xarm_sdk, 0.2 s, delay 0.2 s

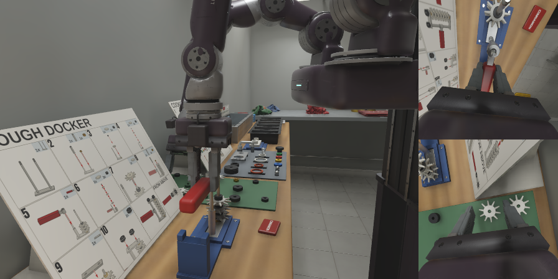R 462 -37 62, 7 52 -85, 99 -12 1, 64. L 339 221 143, 0 2 -100, -99 10 0, 26. Base. Camera 246 719 326, 16 -97 -19, -99 -16 -2
right.set_servo_cartesian([461.8, -36.7, 62.2, 179.6, -31.7, 83.3])
right.set_gripper_position(576)
left.set_servo_cartesian([338.8, 221.0, 142.6, 180.0, 1.4, -95.9])
left.set_gripper_position(237)
base.move(0.0, 0.0, 0.0)

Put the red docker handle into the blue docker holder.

right.set_servo_cartesian([461.3, -36.1, 62.4, 179.6, -31.7, 83.3])
left.set_servo_cartesian([338.4, 220.9, 136.7, 180.0, 2.7, -95.8])
left.set_gripper_position(148)
base.move(0.0, -0.1, 0.0)
